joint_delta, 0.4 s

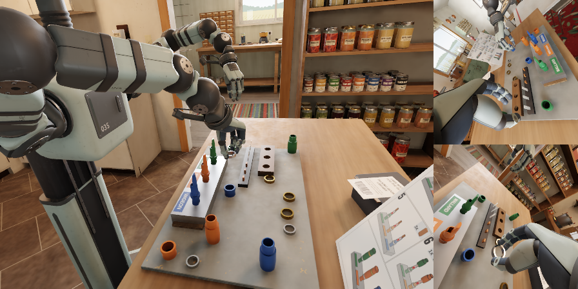R joints 127 30 57 108 29 -15 -66, 480 -24 158, 1 1 -100, 43 90 1, 23, tips 12 20 105, 20 56 106, 5 55 105, -9 34 53. L joints 156 68 42 112 55 -32 -92, 438 279 217, 1 0 -100, -56 83 0, 27, tips 12 -19 105, 20 -59 105, 5 -59 105, -8 -34 56. Torso joints 727. Base. Camera 589 -563 460, -23 86 -45, 97 22 -8

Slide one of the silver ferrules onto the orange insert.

R529502539656525602606486t500506499i500498500m500498499r500500500 L499499500499499499500499t500500500i500501500m500501500r500500499 B500500500
